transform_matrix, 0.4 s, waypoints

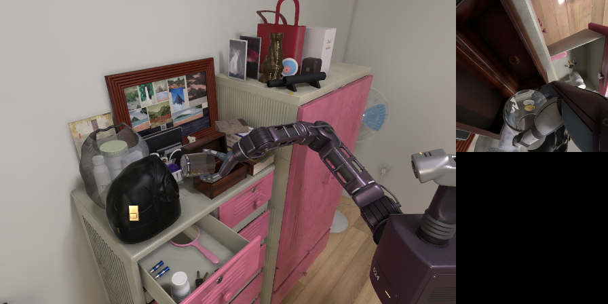R 609 -303 1217, 95 -31 -5, 7 36 -93, 73, tips 12 -2 105, 17 86 105, 3 83 106, -10 81 102, -23 81 89. Camera 561 464 1688, -3 -87 -49, -100 3 1
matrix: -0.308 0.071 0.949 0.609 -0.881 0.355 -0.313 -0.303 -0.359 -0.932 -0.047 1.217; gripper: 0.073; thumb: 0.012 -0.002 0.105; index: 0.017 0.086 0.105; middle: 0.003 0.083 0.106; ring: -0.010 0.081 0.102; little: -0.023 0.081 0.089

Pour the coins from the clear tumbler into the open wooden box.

matrix: -0.253 0.199 0.947 0.604 -0.861 0.400 -0.314 -0.305 -0.441 -0.895 0.070 1.216; gripper: 0.058; thumb: 0.012 0.025 0.105; index: 0.018 0.069 0.108; middle: 0.003 0.064 0.105
